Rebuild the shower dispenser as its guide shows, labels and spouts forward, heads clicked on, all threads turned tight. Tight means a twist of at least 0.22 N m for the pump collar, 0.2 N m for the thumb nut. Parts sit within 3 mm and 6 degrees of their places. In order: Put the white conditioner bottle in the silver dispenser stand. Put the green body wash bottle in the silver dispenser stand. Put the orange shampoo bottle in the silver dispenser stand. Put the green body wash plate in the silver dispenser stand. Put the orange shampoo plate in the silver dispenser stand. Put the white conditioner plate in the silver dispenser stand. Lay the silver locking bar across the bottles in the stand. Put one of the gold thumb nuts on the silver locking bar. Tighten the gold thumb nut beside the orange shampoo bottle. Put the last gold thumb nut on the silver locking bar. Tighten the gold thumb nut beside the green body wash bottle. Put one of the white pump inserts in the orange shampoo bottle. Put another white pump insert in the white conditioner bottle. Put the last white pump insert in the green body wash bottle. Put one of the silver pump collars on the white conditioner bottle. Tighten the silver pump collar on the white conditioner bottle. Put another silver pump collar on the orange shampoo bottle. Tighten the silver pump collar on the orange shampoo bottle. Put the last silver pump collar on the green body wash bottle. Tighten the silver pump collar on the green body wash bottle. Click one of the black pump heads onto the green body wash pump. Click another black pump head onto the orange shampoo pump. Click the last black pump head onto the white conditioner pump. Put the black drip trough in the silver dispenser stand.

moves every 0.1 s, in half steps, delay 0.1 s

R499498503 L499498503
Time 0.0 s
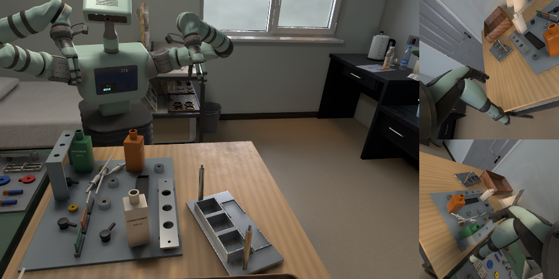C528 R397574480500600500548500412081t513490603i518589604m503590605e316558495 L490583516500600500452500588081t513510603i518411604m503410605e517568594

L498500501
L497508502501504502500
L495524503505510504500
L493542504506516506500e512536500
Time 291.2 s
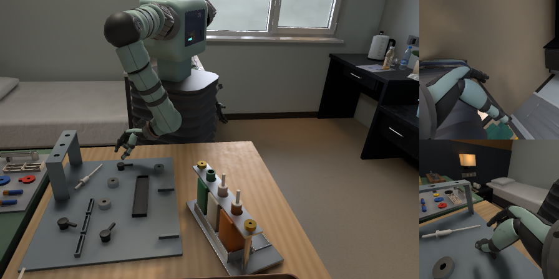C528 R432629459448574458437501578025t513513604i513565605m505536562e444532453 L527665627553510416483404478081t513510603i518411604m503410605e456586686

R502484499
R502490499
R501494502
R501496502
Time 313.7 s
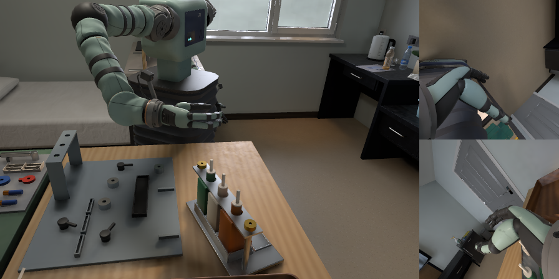C528 R505569407590504544544501410046t513510604i520569605m505569605e423529459 L527665627553510416483404478081t513510603i518411604m503410605e456586685

R493544538455478523500
R483562548438466529500e505502497
R470580558422454534500e505502497
R455594564412442536500e503502498
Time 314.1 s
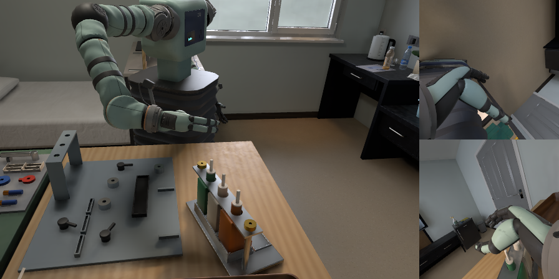C528 R500584417573544553566476429046t513510604i520569605m505569605e423529459 L527665627553510416483404478081t513510603i518411604m503410605e456586685

R435606566405428536500e503502498
R413608564405412533500e503502498
R392604558409400528500e507500496
R379594547419392522500e505502497
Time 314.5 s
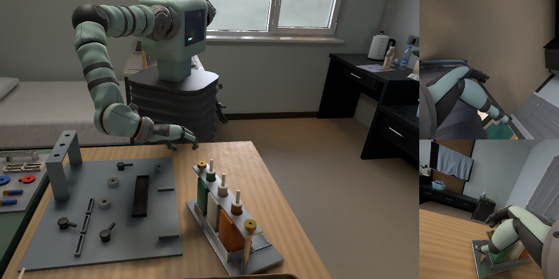C528 R480610430528590534595469505046t513510604i520569605m505569605e424530459 L527665627553510416483404479081t513510603i518411604m503410605e456586685

R371578538432386516500e503502498
R369562528446386512500e503502498
R375542519461390510500e503498498
R386528514476400508500e503500498
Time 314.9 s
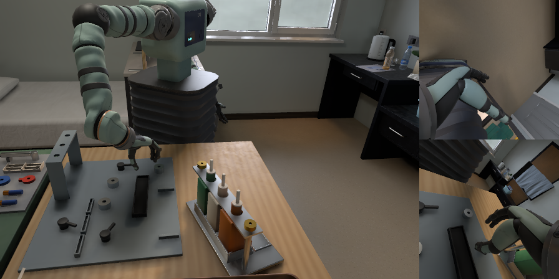C528 R451625435504600505557494582046t513510604i520569605m505569605e424530459 L527665627553510416483404478081t513510603i518411604m503410605e456586685

R402516509487414506500e503500498
R423508505496432505500
R446500503499450506500
R469498503499470503500
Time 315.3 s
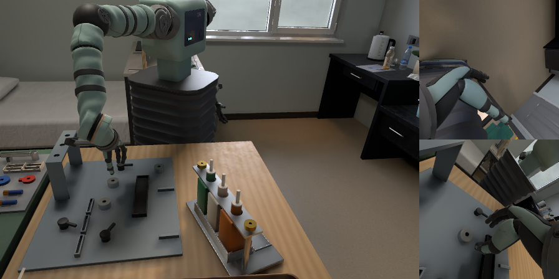C528 R433628436501600500508500600046t513510604i520569605m505569605e424529459 L527665627553510416483404478081t513510603i518411604m503410605e456586685

hold
hold
hold
hold
R503508501501500502500
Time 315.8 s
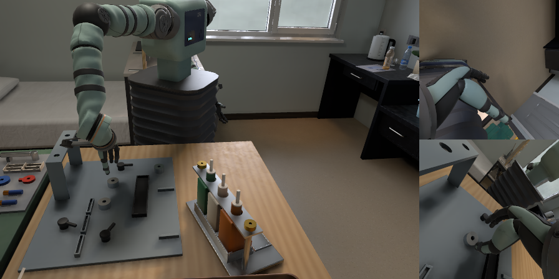C528 R432628436501600500503500600046t513510604i520569605m505569605e424529459 L527665627553510416483404478081t513510603i518411604m503410605e456586685

R503518501
R500522500
R501520502
R503512501
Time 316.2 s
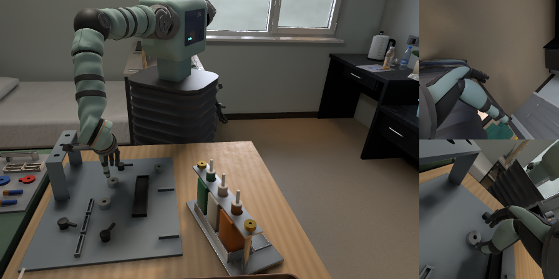C528 R432632436500600501503499600046t513510604i520569605m505569605e424534458 L527665627553510416483404478081t513510603i518411604m503410605e456586685

R503504501
hold
hold
hold
R503498501
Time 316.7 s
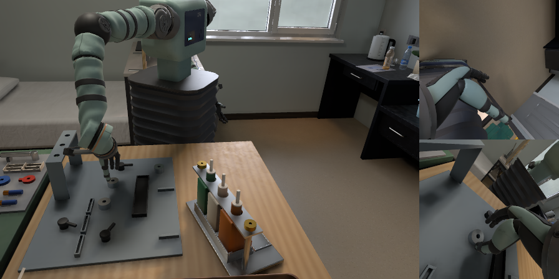C528 R432634436500600501503499600046t513510604i520569605m505569605e425535458 L527665627553510416483404478081t513510603i518411604m503410605e456586685

hold
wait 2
R504508502
R504518502498500501500
R502526503
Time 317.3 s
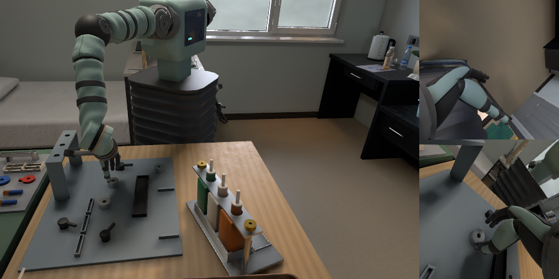C528 R432636436500600500503500600046t513510604i520569605m505569605e425537458 L527665627553510416483404478081t513510603i518411604m503410605e456586685

R502528503
R503526501
R503518501
R503506501
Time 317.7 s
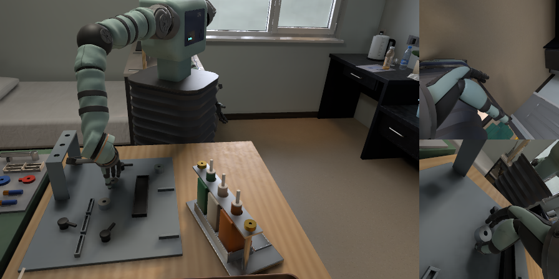C528 R432642436500600500503500600046t513510604i520569605m505569605e425543458 L527665627553510416483404478081t513510603i518411604m503410605e456586685

hold
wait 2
R503498501
Rt500506500i500495500m500496500
hold
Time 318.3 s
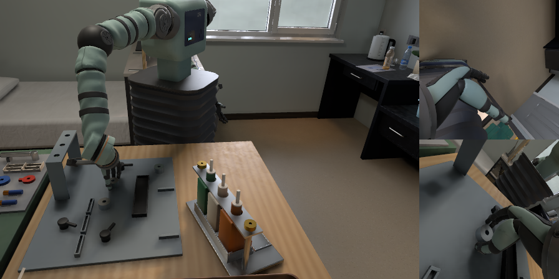C528 R432642436500600500503500600046t513510604i520569605m505569605e425543458 L527665627553510416483404478081t513510603i518411604m503410605e456586685

Ri500495500
Rt500504500i500495500m500496500
Ri500495500m500496500
Rt500503500i500495500
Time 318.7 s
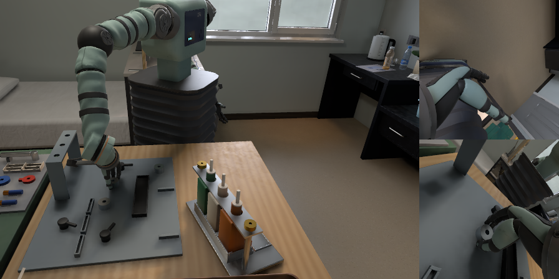C528 R432642436500600500503500600034t513516604i520562605m505564605e425543458 L527665627553510416483404478081t513510603i518411604m503410605e456586685

Rt500503500i500495500m500496500
Ri500495500
Rt500498501i500501500m500496501
Rt500500501i500499500m500501501
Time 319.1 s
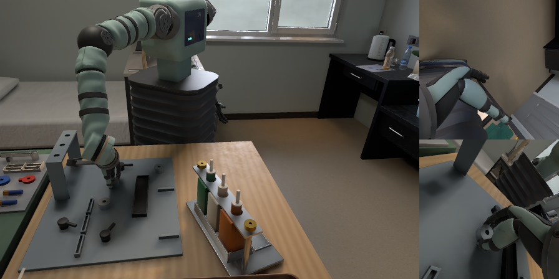C528 R432642436500600500503500600030t512516605i520559605m505559605e425543458 L527665627553510416483404478081t513510603i518411604m503410605e456586685

Rt501508499i499496499m500499499
Rt501516496i499492498m500496498
Rm500495498
Rt501514497i499491498m500493498
R501490502
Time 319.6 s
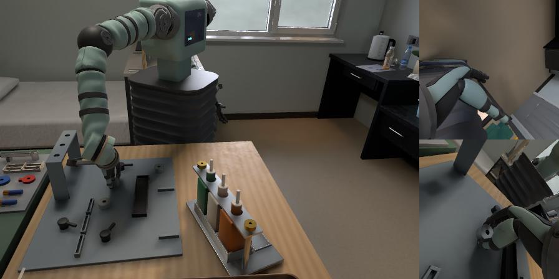C528 R432642436500600500503500600027t512519604i520558605m505560605e425543458 L527665627553510416483404478081t513510603i518411604m503410605e456586685

R501480502
R504468502
R503454501
R501440502
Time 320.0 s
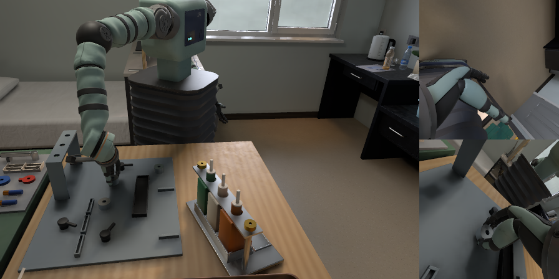C528 R432637437500600500503500600027t512519604i520557605m505559605e425537458 L527665627553510416483404478081t513510603i518411604m503410605e456586685

R501428502
R503428501t502515496
R504438502t502517496i499491498
R504452502t502519495i499490498m500492498
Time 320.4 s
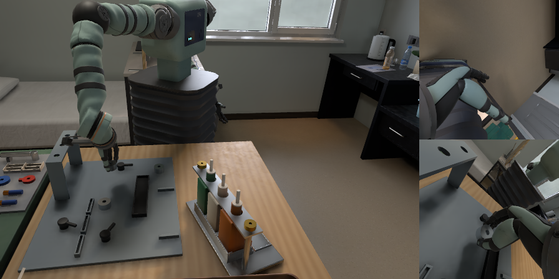C528 R432623436500600499503501600027t512519604i520557605m505559605e424524460 L527665627553510416483404478081t513510603i518411604m503410605e456586685

R503466501
R502480499t501513497i499492498m500495499
hold
Ri498492498
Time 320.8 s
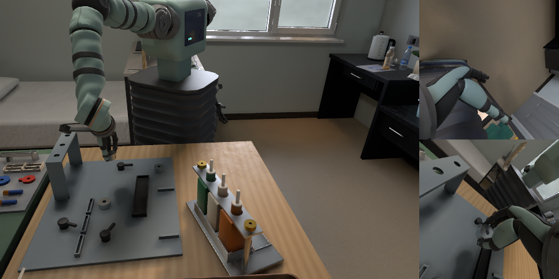C528 R432617436500600500503500600027t512519604i521557606m505559605e424520460 L527665627553510416483404478081t513510603i518411604m503410605e456586685

Rt502513497
hold
R504496502500498500500
R506496499500494500500
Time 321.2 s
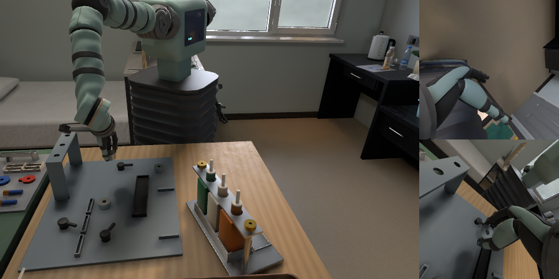C528 R432617436500600500502500600027t513519604i520557606m505559605e424520460 L527665627553510416483404478081t513510603i518411604m503410605e456586685

R510498494500488500500
R518502487500478500500
R526504481500468500500
R535502476500458500500e517524489
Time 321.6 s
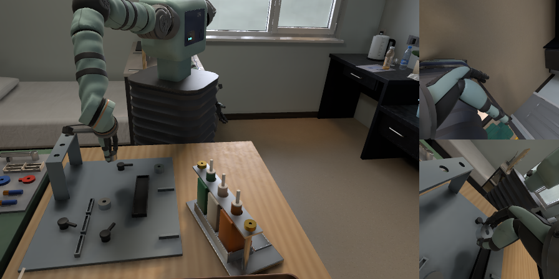C528 R434618434500600500489500599027t513519604i520557606m505559605e425524459 L527665627553510416483404478081t513510603i518411604m503410605e456586685

R543502471498448501500e527526486
R553500464498438501500t501514497e534530483
R562496459498428501500t501516496i499491497m500493498e542528484
R571492456500418500500t501518495i499490497e550520485
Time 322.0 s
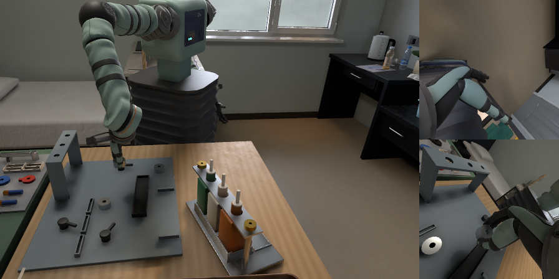C528 R444619427500600500449500586027t513519604i520557606m505559605e433530456 L527665627553510416483404478081t513510603i518411604m503410605e456586685

R584484453500406500500t502519495i499489497m500492498e557514486
R595474448498394501500e557500490
R605464446497382499500m500492497e557486493
R615448442497372499500e548468498
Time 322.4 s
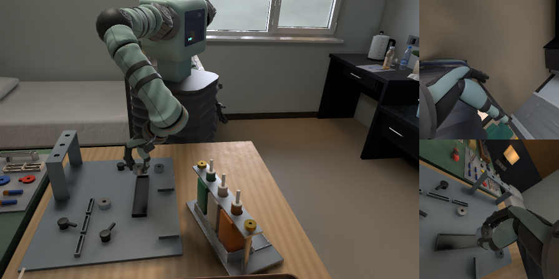C528 R463615416500600500404500529026t512519604i521557605m505559605e445530453 L527665627553510416483404478081t513510603i518411604m503410605e456586685

R622430443497362499500e534456502
R625410443500356500500e514446508
R621394448500358500500e496448509
R608386454499372498500e484450512
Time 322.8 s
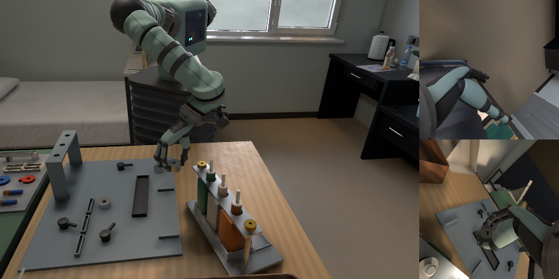C528 R489598403500600501427501431026t512519604i521557605m505558605e449520455 L527665627553510416483404478081t513510603i518411604m503410605e456586685

R589388461499394498500e483462511
R565400469499416498500e486472508
R552414477499436498500e493478507
R539428483499452498500e496486505
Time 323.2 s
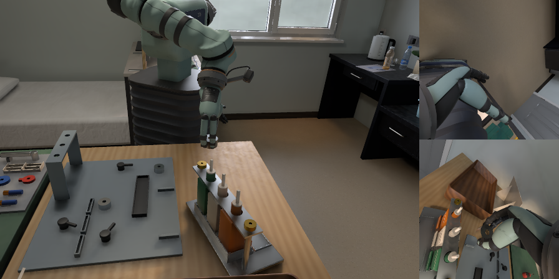C528 R507576394500600501493501400026t512519604i521557605m505558605e448513456 L527665627553510416483404478081t513510603i518411604m503410605e456586685

R528440488499466498500e500486504
R521454492499476498500t502513497i498492498m500496499
R512470497500484500500
R507484500
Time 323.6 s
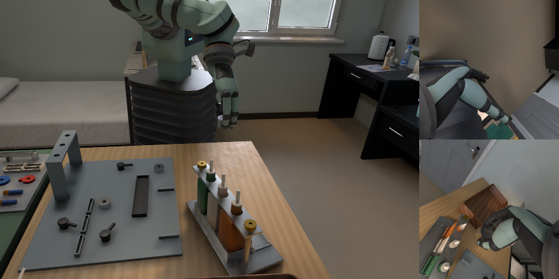C528 R513564391500600500517500401027t513519604i521557605m505559605e448510457 L527665627553510416483404478081t513510603i518411604m503410605e456586685

hold
hold
R499510503
R499524503499500498500
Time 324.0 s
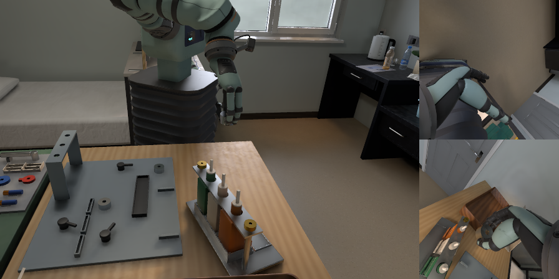C528 R513564391500600500519500402027t513519604i521557605m505559605e448511457 L527665627553510416483404478081t513510603i518411604m503410605e456586685

R499540503
R499556503
R501572502
R503580501
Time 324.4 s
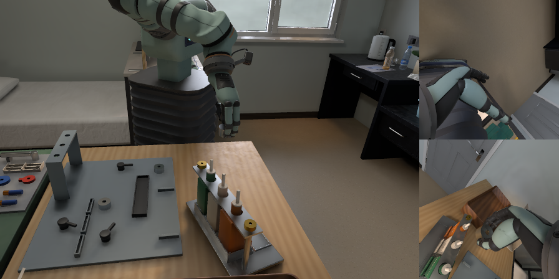C528 R513575391501600500519500402027t513519604i521557605m505559605e449514456 L527665627553510416483404478081t513510603i518411604m503410605e456586685

R501576502t502515497
R501564502t502517496i498490497m500494498
R502546503m500493498
R500528504
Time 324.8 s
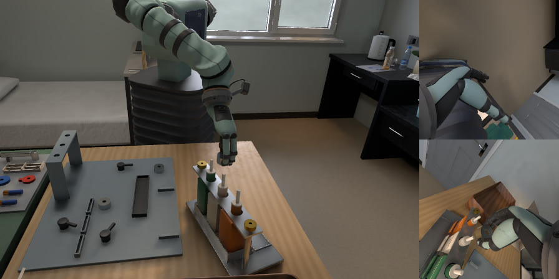C528 R513591391501600500519500402027t513519604i520557605m505559605e453518455 L527665627553510416483404478081t513510603i518411604m503410605e456586685

R499514503
R501504502
hold
hold
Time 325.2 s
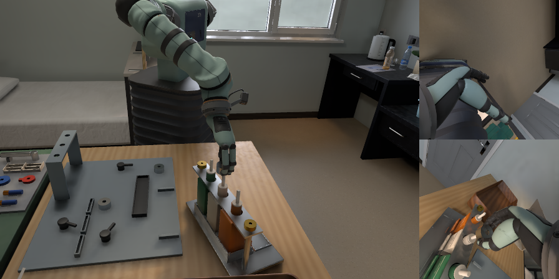C528 R513595391501600500519500402027t513519604i520557605m505559605e454519454 L527665627553510416483404478081t513510603i518411604m503410605e456586685

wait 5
R499496503
hold
hold
hold
R502498503499500503500
R504502502498500504500
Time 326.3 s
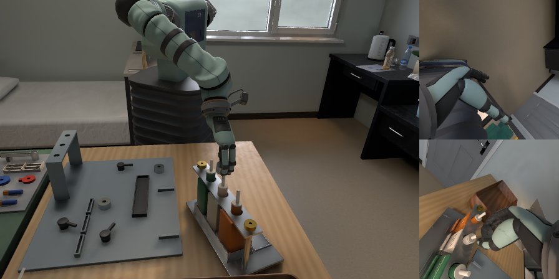C528 R513595391501600500519500402027t513519604i520557605m505559605e454519454 L527665627553510416483404478081t513510603i518411604m503410605e456586685

R504506502
R502508503
R501510502
R501514502
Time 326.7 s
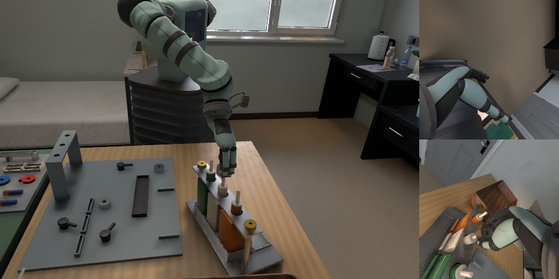C528 R513597392499600499519499402027t513519604i520557605m505559605e455520454 L527665627553510416483404478081t513510603i518411604m503410605e456586685

R501522502
R499528503
R502526503
R502520503
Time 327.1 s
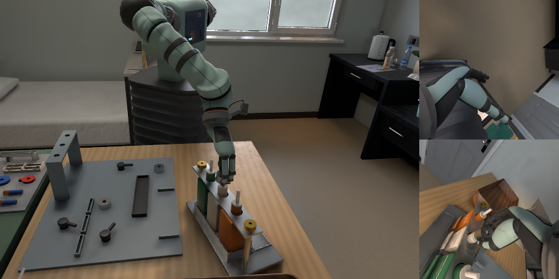C528 R513603392499600499519499402027t513519604i520557605m505559605e457523454 L527665627553510416483404478081t513510603i518411604m503410605e456586685

R501512502
R499506503
R499504503t501518495m500494498
R501504502
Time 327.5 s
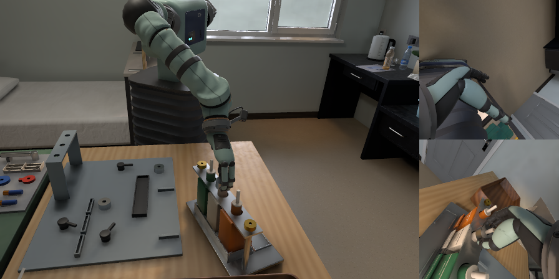C528 R513606392499600499519499402027t513519604i520557605m505559605e458524454 L527665627553510416483404478081t513510603i518411604m503410605e456586685

R501502502
R501500502
R501498502
hold
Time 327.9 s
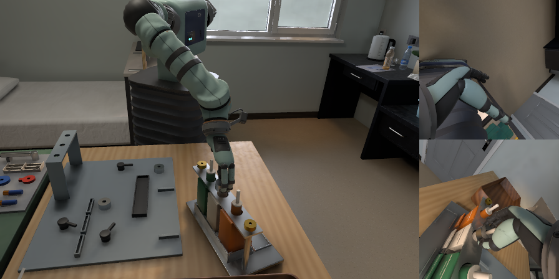C528 R513607392499600499519499402026t512519604i520557605m505559605e458525453 L527665627553510416483404478081t513510603i518411604m503410605e456586685

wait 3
Rt501509498i499495499m500497499
Rt500501500i500499500m500499500
Rt500499500i500501500m500501500
Rt500499500i500502500m500502500
Rt500498500i500502500m500503500
Rt500498500i500503500m500503500
Rt500496500i500505500m500504500
